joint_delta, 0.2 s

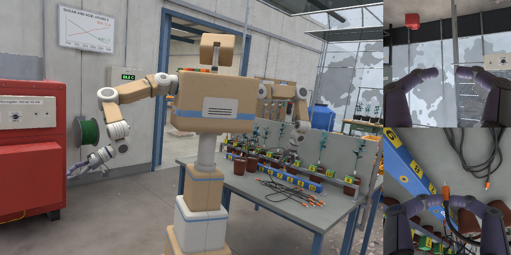R joints -7 97 -102 102 36 0 -2, 34 -572 121, 29 4 -96, 2 100 5, 7, tips 0 -13 130, 0 10 130. L joints -47 67 -100 89 70 -74 78, -277 680 212, -18 84 -51, -98 -21 0, 25, tips 0 21 130, 0 -20 131. Torso joints 678. Base. Camera -1285 517 625, 94 -30 -18, -29 -95 9

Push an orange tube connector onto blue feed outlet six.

R524471518451551505546493t500523481i500470473 L500500500500500500500499t500500500i500499500 B500500500
